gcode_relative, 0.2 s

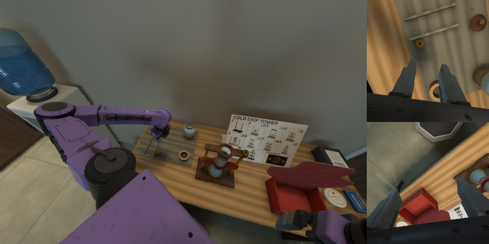R 280 -159 414, 0 0 -100, 0 100 0, 94. L 313 429 208, -1 24 -97, 100 5 0, 39. Base. Head 43 48. Camera 107 54 793, 49 46 -74, 68 -73 0

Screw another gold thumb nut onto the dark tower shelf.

T2 G91 G1 X-9.7 Y14.2 Z-42.8 A1.7 B0.0 C12.6 S38.6
